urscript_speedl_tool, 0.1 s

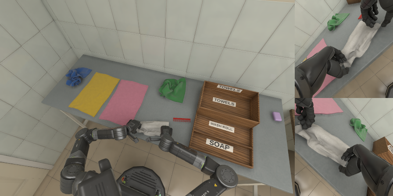R 40 980 310, 0 100 1, 10 -1 100, 23, tips 15 29 124, 21 66 125, 4 68 125, -12 68 122, -28 70 109. L -149 981 353, 1 100 3, -54 3 -84, 24, tips 15 -29 124, 21 -67 125, 4 -68 125, -12 -68 121, -27 -70 109. Base. Camera 1010, -6 84 54, 100 7 0

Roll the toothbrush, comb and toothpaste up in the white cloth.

speedl(in_tool([0.000, -0.001, 0.032, 0.00, 0.00, 0.00]), a=5) # right
rq_move(187) # right
set_thumb([0.000, 0.000, 0.000]) # right
set_index([0.000, 0.000, 0.000]) # right
set_middle([0.000, 0.000, 0.000]) # right
set_ring([0.000, 0.000, 0.000]) # right
set_little([0.000, 0.000, 0.000]) # right
speedl(in_tool([0.002, 0.000, 0.036, 0.00, 0.00, 0.00]), a=5) # left
rq_move(188) # left
set_thumb([0.000, 0.000, 0.000]) # left
set_index([0.000, 0.000, 0.000]) # left
set_middle([0.000, 0.000, 0.000]) # left
set_ring([0.000, 0.000, 0.000]) # left
set_little([0.000, 0.000, 0.000]) # left
set_base([0.000, 0.000, 0.00])
